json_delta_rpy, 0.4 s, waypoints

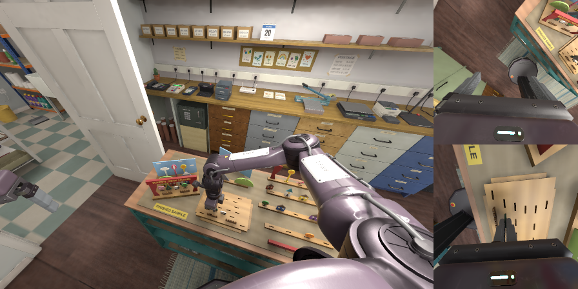R 429 -135 77, -1 0 -100, 77 -64 0, 3. L 417 344 430, 0 0 -100, -1 -100 0, 110. Base. Head -22 42. Camera 116 -16 777, 69 -29 -66, -38 -93 1

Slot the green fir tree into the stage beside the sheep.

{"right": {"position": {"x": -2.2, "y": -3.9, "z": 0.4}, "rotation": {"roll": 0.3, "pitch": -0.2, "yaw": 0.0}, "grip": 0.00}, "left": {"position": {"x": 2.6, "y": -0.8, "z": -0.1}, "rotation": {"roll": 0.1, "pitch": 0.0, "yaw": 0.0}}, "base": {"forward": -0.1, "left": -0.1, "turn_left": 0.0}}
